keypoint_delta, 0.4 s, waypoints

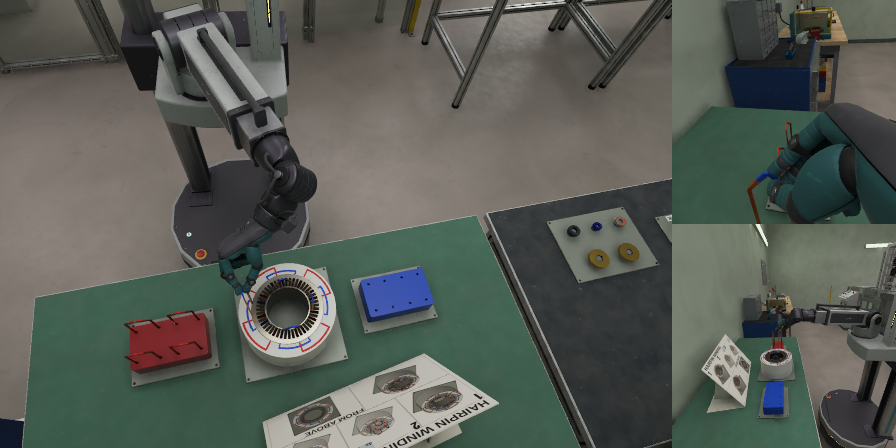R -124 800 285, 7 74 -67, -99 -2 -12, 0, tips 15 41 121, 23 54 121, 6 52 123, -8 29 71, -16 30 62. Base. Camera 1081, 6 88 47, 100 -7 0

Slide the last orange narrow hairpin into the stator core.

R537515516489499496489497496t502517492i499493497m499492496r500500498l501500501 B500500500
